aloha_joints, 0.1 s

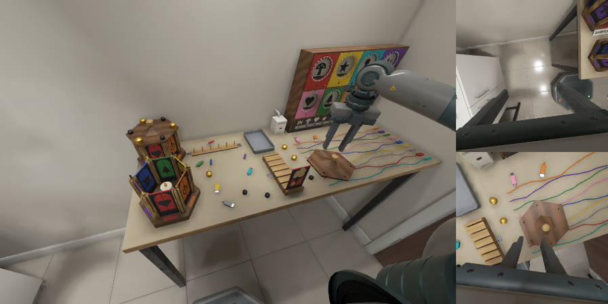R joints 96 81 -85 105 -86 100 -126, 482 -550 123, -1 1 -100, -50 -87 -1, 46. L joints -7 118 19 100 119 -94 18, 458 535 296, 0 0 -100, 0 -100 0, 128. Torso joints 595. Base. Head -16 42. Camera 134 -23 527, 71 -20 -67, -27 -96 0
[-0.129, 2.062, 0.326, 1.754, 2.084, -1.640, 0.316, 1.00, 1.671, 1.421, -1.486, 1.837, -1.495, 1.743, -2.193, 0.36, 0.595, 0.000, 0.000, 0.000, -0.279, 0.733]

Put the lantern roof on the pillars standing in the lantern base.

[-0.129, 2.062, 0.326, 1.754, 2.084, -1.640, 0.316, 1.00, 1.646, 1.450, -1.483, 1.731, -1.533, 1.729, -2.332, 0.36, 0.595, 0.000, 0.000, 0.000, -0.278, 0.733]
